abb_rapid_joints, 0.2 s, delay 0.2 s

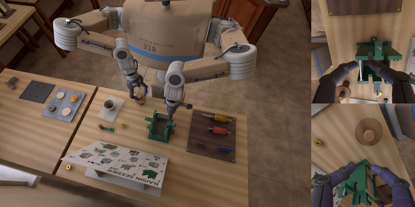R joints 114 12 -110 132 -57 -6 63, 287 -78 144, 15 21 -97, -82 57 0, 28, tips 0 -23 146, 0 22 146. L joints 113 10 -109 99 -71 23 0, 361 113 170, -6 -1 -100, 100 1 -6, 21, tips 0 19 146, 0 -18 146. Torso joints 576. Base. Camera 706 153 913, -45 -16 -88, -26 97 -4
T_ROB_R: MoveAbsJ [113.9,11.7,-110.4,132.0,-56.9,-6.1,63.0], vmax, fine, tool0;
T_ROB_R: g_MoveTo 28.3;
T_ROB_R: Set_thumb [0.0,-22.6,146.2];
T_ROB_R: Set_index [0.0,22.2,146.2];
T_ROB_L: MoveAbsJ [113.2,9.6,-109.4,99.3,-70.6,22.7,0.1], vmax, fine, tool0;
T_ROB_L: g_MoveTo 20.9;
T_ROB_L: Set_thumb [0.0,19.2,145.9];
T_ROB_L: Set_index [0.0,-18.4,146.3];
Set_torso [576.0];
Set_base [0.0,0.0,0.0];

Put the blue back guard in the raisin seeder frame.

T_ROB_R: MoveAbsJ [113.9,11.6,-110.4,132.0,-56.9,-6.1,63.1], vmax, fine, tool0;
T_ROB_R: g_MoveTo 28.4;
T_ROB_R: Set_thumb [0.0,-22.8,146.2];
T_ROB_R: Set_index [0.0,22.3,146.1];
T_ROB_L: MoveAbsJ [117.4,24.3,-116.5,102.1,-70.6,22.8,-13.5], vmax, fine, tool0;
T_ROB_L: g_MoveTo 21.3;
T_ROB_L: Set_thumb [0.0,19.0,145.4];
T_ROB_L: Set_index [0.0,-19.1,146.6];
